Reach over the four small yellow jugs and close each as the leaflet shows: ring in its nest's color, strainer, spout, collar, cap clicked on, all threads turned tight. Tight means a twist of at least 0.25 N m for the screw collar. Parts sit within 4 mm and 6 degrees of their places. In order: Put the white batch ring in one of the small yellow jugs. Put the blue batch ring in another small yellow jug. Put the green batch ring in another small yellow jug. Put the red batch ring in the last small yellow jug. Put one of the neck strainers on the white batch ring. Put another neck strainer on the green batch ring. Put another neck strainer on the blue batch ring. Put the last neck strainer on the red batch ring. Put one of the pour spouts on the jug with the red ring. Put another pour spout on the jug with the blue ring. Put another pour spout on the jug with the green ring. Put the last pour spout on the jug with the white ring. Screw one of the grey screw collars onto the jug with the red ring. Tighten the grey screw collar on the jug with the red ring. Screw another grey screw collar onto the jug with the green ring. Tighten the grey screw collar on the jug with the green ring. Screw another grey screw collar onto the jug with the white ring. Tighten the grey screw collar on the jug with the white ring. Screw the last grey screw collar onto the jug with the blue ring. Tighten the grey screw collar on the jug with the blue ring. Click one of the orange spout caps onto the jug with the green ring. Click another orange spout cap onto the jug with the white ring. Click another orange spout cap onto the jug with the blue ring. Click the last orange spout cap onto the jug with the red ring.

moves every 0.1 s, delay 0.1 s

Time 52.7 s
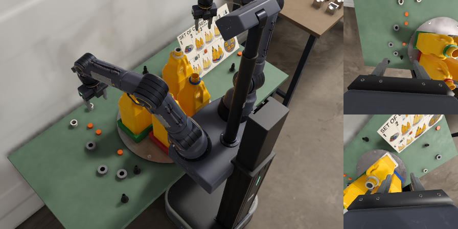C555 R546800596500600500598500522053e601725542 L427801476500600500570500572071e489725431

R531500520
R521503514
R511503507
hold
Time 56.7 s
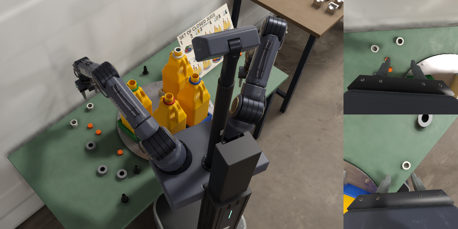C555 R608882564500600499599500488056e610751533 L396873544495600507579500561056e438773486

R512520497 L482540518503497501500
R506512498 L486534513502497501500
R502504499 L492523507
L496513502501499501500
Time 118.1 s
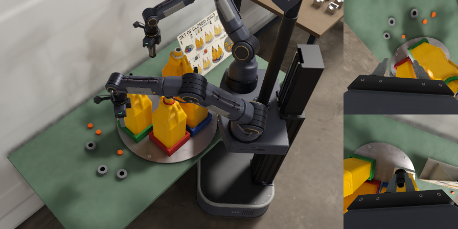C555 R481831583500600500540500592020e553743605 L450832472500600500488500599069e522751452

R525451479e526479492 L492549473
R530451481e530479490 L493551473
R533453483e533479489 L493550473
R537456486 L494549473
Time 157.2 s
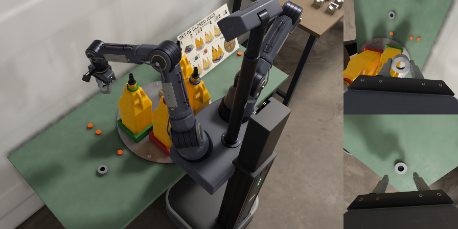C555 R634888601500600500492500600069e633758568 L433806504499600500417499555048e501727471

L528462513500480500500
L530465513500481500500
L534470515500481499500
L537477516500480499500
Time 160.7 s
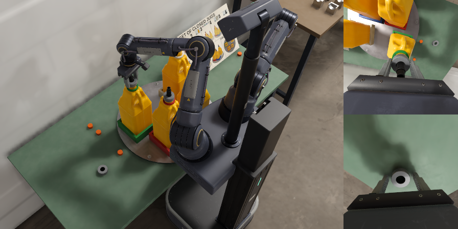C555 R634908601500600500492500600069e634775577 L459815517500600500442500418048e531739494

L501502499500523500500
L500502498500543500500
L500502498500555500500
L500502498500558500500
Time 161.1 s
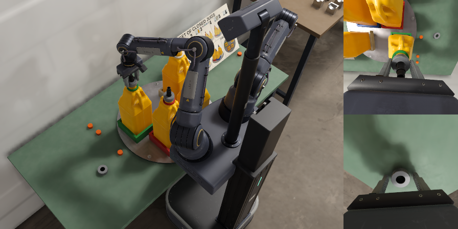C555 R634908601500600500492500600069e634775577 L459815517499600500415499448048e528734488

L500502498500557500500
L500502498500558499500
L500502499500559499500
L501502499500559500500e482490481
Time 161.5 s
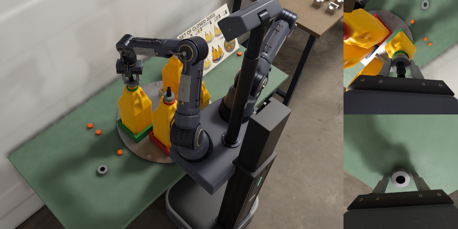C555 R634908601500600500492500600069e634775577 L458815517500600500403500525048e520728478

L501502499500559500500
L501502499500558500500
L501502498500558499500
L501502498500559499500
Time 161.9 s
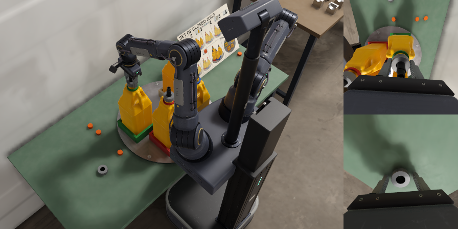C555 R634908601500600500492500600069e634775577 L458815517499600500453500588048e512725470

L501502499500558499500
L501502499500559500500
L501502499500559500500e485499489
L501502498500557500500
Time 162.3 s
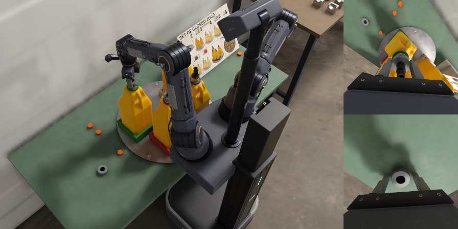C555 R634908601500600500492500600069e635775577 L458816518500600500541500591048e505724464

L502502498500558500500
L501502498500558500500
L501502498500559500500
L501502498499558500500
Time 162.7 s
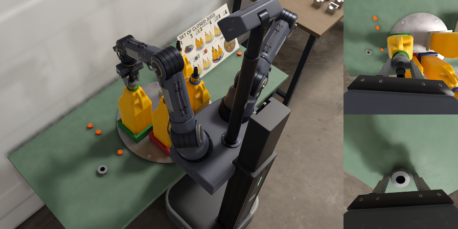C555 R634908601500600500492500600069e635775577 L459816518500600500591500542048e499724459

L501502498500558500500
L501502498500557500500e491501495
L501502497500559500500
L501502498500558500500
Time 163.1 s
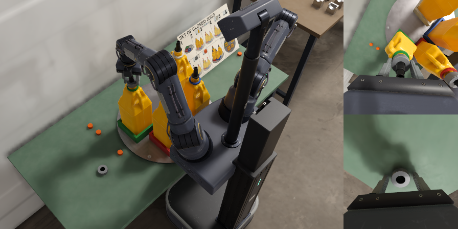C555 R633908601500600500492500600069e635775577 L459816518500600500593500463048e495724456

L501502497500559500500
L501502497500558500500
L501502498500559500500
L500502498500558500500
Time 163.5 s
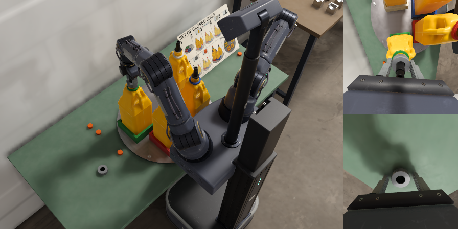C555 R634908601500600500492500600069e635775577 L459816517500600500537500407048e490725453

L500502498500559500500e493502497
L500502497500559500500
L501502498500559500500
L500502498500555500500
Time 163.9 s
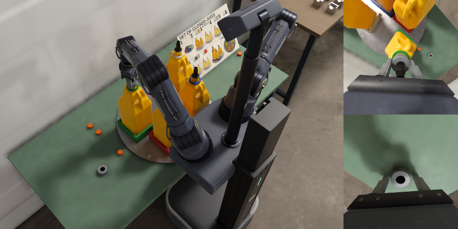C555 R634908601500600500492500600069e635775577 L459816517500600500448500414048e487726451

L500502498500536500500
hold
L501502498500503500500
hold
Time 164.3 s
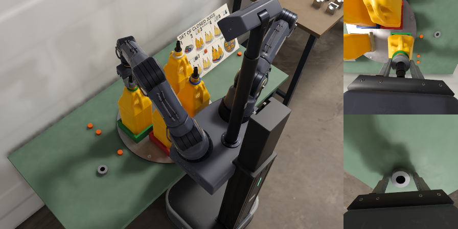C555 R634908601500600500492500600069e635775577 L459816517500600500425500434048e486726450

hold
L500501498500500500514
L500500498500496500500
L500500498500478500500
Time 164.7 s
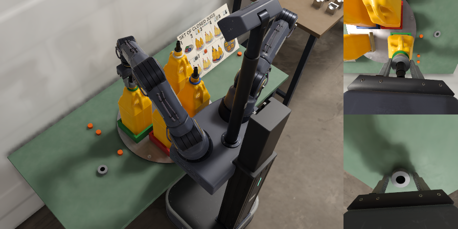C555 R633908601500600500492500600069e635775577 L459816517500600500425499433048e486726450

L500499498501457500500
L500499499501446500500
L500499499500445500500e510497506
L500500499500444500500
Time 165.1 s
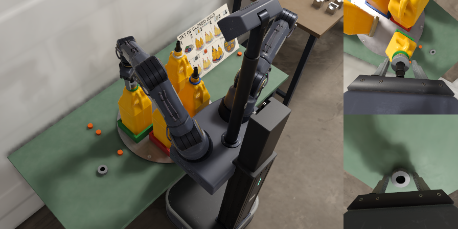C555 R634908601500600500492500600069e635775577 L459816517500600500484500401062e489725452

L500500499500444500500
L500500498500444500500
L500499499500444500500
L500499499500444500500e511498507
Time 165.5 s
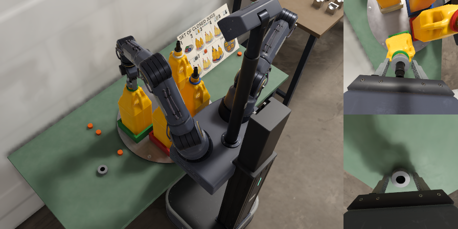C555 R634908601500600500492500600069e635775577 L459816517500600500560500420062e492725454

L500499499501443500500
L500500498500443500500
L500500498500443500500
L500500499500443500500
